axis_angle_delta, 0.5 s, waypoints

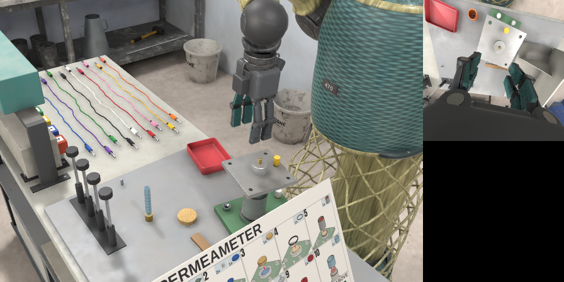R 577 150 319, 2 0 -100, -2 100 0, 60. Base. Camera 1047 772 840, -41 -69 -59, -87 49 4

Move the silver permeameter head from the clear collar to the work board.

position: -3.3 0.9 -5.3; rotation: 0.02 0.13 -0.99 4.9
base: 0.1 0.0 0.0
